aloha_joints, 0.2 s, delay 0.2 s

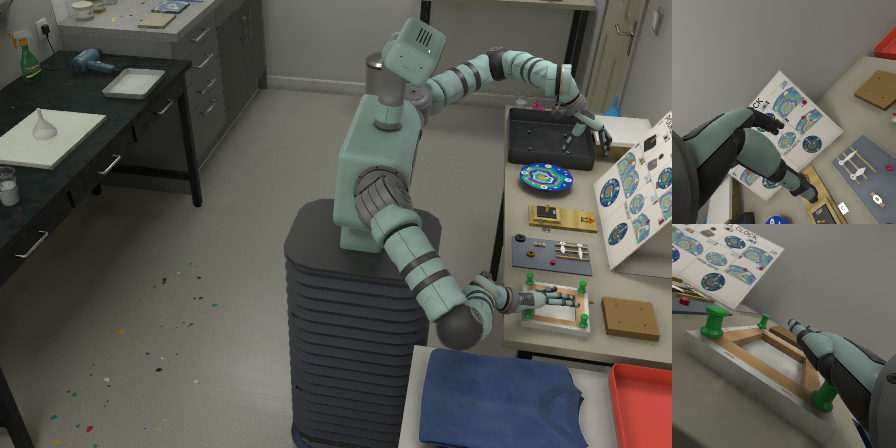R joints 49 55 -88 119 -8 -69 143, 444 -109 856, 41 38 -83, 90 0 44, 25, tips 46 87 63, 22 120 81, 3 128 86. L joints 90 67 -59 111 104 -103 97, 512 176 1166, 0 0 -100, -100 0 0, 81, tips 13 10 103, 18 -89 104, 3 -90 105. Torso joints 285. Base. Camera 193 -1427 2005, -16 80 -58, 98 20 0
[1.577, 1.164, -1.028, 1.939, 1.820, -1.805, 1.692, 1.00, 0.013, 0.010, 0.103, 0.018, -0.089, 0.104, 0.003, -0.090, 0.105, 0.855, 0.960, -1.528, 2.079, -0.140, -1.201, 2.489, 0.31, 0.046, 0.087, 0.063, 0.022, 0.120, 0.081, 0.003, 0.128, 0.086, 0.285, 0.000, 0.000, 0.000]

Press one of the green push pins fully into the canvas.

[1.576, 1.160, -1.029, 1.934, 1.817, -1.805, 1.689, 1.00, 0.013, 0.010, 0.103, 0.018, -0.089, 0.104, 0.003, -0.090, 0.105, 0.840, 0.932, -1.550, 2.018, -0.194, -1.176, 2.522, 0.30, 0.046, 0.087, 0.063, 0.023, 0.120, 0.082, 0.003, 0.128, 0.086, 0.285, 0.000, 0.000, 0.000]
